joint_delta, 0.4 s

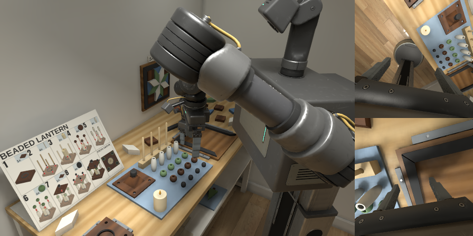R joints 78 87 -116 129 -59 -23 -14, 249 -480 47, 0 0 -100, -65 -76 0, 73. L joints 124 -3 -92 124 -67 26 -138, 316 -19 333, 0 0 -100, 0 -100 0, 110. Torso joints 786. Base. Camera 457 646 779, -12 -87 -47, -99 12 3

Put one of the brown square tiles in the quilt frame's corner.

R538483560332454624455500 L500500500500500500499500 B500500500
